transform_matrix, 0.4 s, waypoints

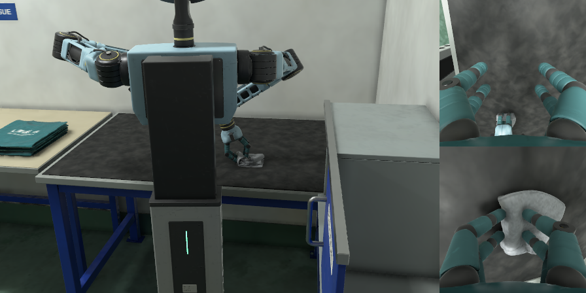R 357 -169 831, 3 -34 -94, 10 -94 34, 21, tips 19 -17 131, 19 21 131, -19 22 132, -19 -21 131. L 387 175 996, 0 0 -100, 100 0 0, 69, tips 19 43 131, 19 -43 131, -19 -43 131, -19 43 131. Base. Camera -1339 -157 1562, 93 4 -38, 3 -100 -2
right matrix: 0.995 0.098 0.034 0.357 0.104 -0.936 -0.336 -0.169 -0.001 0.338 -0.941 0.831; gripper: 0.021; thumb: 0.019 -0.017 0.131; index: 0.019 0.021 0.131; middle: -0.019 0.022 0.132; ring: -0.019 -0.021 0.131
left matrix: 0.001 1.000 0.000 0.387 1.000 -0.001 -0.005 0.175 -0.005 0.000 -1.000 0.996; gripper: 0.069; thumb: 0.019 0.043 0.131; index: 0.019 -0.043 0.131; middle: -0.019 -0.043 0.131; ring: -0.019 0.043 0.131
base: 0.000 0.000 0.000

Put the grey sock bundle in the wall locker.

right matrix: 0.995 0.098 0.034 0.357 0.104 -0.937 -0.335 -0.172 -0.001 0.336 -0.942 0.831; gripper: 0.000; thumb: 0.019 -0.009 0.131; index: 0.019 0.013 0.131; middle: -0.019 0.014 0.131; ring: -0.019 -0.014 0.131
left matrix: 0.001 1.000 0.000 0.387 1.000 -0.001 -0.006 0.175 -0.006 0.000 -1.000 0.996; gripper: 0.070; thumb: 0.019 0.042 0.131
